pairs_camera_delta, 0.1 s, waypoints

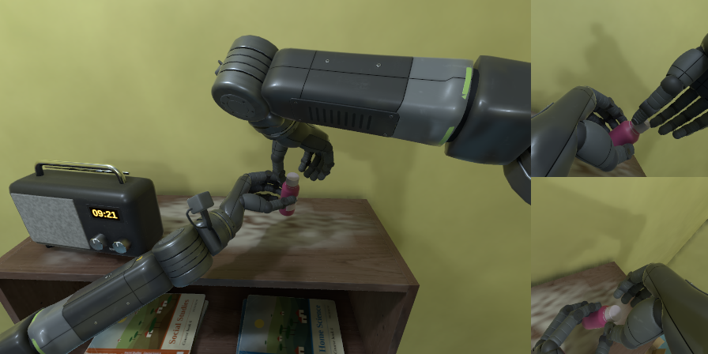R 52 -9 481, -5 74 67, 85 -33 42, 36, tips 15 21 124, 21 72 125, 4 72 126, -13 73 121, -27 75 110. L 41 26 511, 96 -4 28, 22 71 -67, 27, tips 15 -23 124, 21 -65 126, 4 -66 125, -12 -64 121, -28 -62 109. Camera 364, 0 -90 -43

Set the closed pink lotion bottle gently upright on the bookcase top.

R: position x=+5 y=-19 z=-25 rotation rx=-0.1 ry=-0.8 rz=-0.3 grip=-1 thumb thumb_x=+0 thumb_y=+0 thumb_z=+0 index index_x=+0 index_y=+0 index_z=+0 middle middle_x=-1 middle_y=+0 middle_z=+0 ring ring_x=+0 ring_y=-1 ring_z=+0 little little_x=+0 little_y=+0 little_z=+0 | L: position x=+0 y=+5 z=-1 rotation rx=-2.5 ry=+0.2 rz=-0.5 grip=-15 thumb thumb_x=+1 thumb_y=-20 thumb_z=-5 index index_x=-1 index_y=+13 index_z=-4 middle middle_x=+0 middle_y=+5 middle_z=-2 ring ring_x=+1 ring_y=+3 ring_z=-1 little little_x=+0 little_y=-1 little_z=+0
